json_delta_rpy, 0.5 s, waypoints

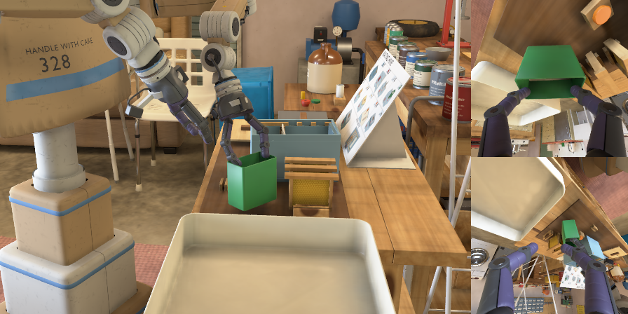R 476 -73 264, 26 48 -84, -88 47 0, 37, tips 0 -27 146, 0 26 146. L 474 138 147, 45 -16 -88, 34 94 0, 67, tips 0 43 145, 0 -40 146. Base. Camera 1049 -942 608, -46 81 -35, 87 49 0

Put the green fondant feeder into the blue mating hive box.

{"right": {"position": {"x": -0.9, "y": -0.6, "z": 0.3}, "rotation": {"roll": -0.1, "pitch": -0.1, "yaw": 0.0}, "thumb": {"thumb_x": 0.0, "thumb_y": 0.9, "thumb_z": -0.5}, "index": {"index_x": 0.0, "index_y": -0.2, "index_z": 0.1}}, "left": {"position": {"x": -17.5, "y": 54.0, "z": 107.8}, "rotation": {"roll": -0.3, "pitch": -0.1, "yaw": 19.2}, "grip": 1.00, "thumb": {"thumb_x": 0.0, "thumb_y": 37.1, "thumb_z": -7.0}, "index": {"index_x": 0.0, "index_y": -49.7, "index_z": -12.9}}, "base": {"forward": 0.0, "left": 0.1, "turn_left": 0.0}}
